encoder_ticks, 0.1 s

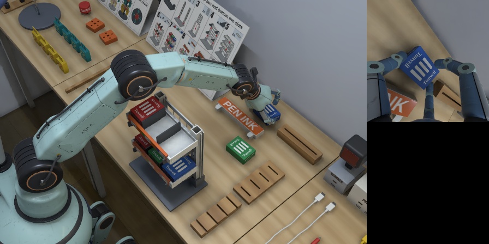R joints 16 39 72 12 25 48, 703 -199 896, 56 -12 -82, 23 -93 29, 66, tips 0 -53 147, 20 11 143, -39 27 147. Torso joints 187. Base. Camera -137 -778 2062, 38 48 -79, 77 -63 -1
2234,2492,2863,2180,2330,2589,66,0,-53,147,20,11,143,-39,27,147,187,0,0,2048

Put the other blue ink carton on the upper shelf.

2235,2482,2859,2175,2343,2594,61,0,-44,146,30,17,146,-35,16,146,187,0,0,2048
